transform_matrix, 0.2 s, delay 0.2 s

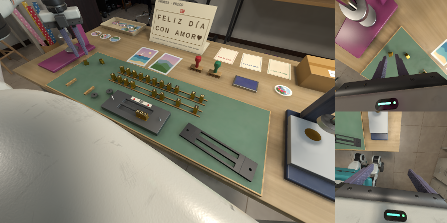R 270 -336 1039, 0 0 -100, 0 -100 0, 128. L 392 717 833, 0 -1 -100, 84 -54 0, 30. Base. Head 35 53. Camera 131 43 1175, 49 35 -80, 58 -82 0
right matrix: 1.000 0.000 0.001 0.270 0.000 -1.000 0.001 -0.336 0.001 -0.001 -1.000 1.039; gripper: 0.128
left matrix: 0.541 0.841 -0.004 0.392 0.841 -0.541 -0.012 0.717 -0.012 0.003 -1.000 0.833; gripper: 0.030
base: 0.000 0.000 0.000
head: 0.613 0.925

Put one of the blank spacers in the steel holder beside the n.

right matrix: 1.000 0.000 0.000 0.270 0.000 -1.000 0.000 -0.336 0.000 0.000 -1.000 1.039
left matrix: 0.549 0.836 0.003 0.394 0.836 -0.549 -0.001 0.724 0.001 0.003 -1.000 0.828
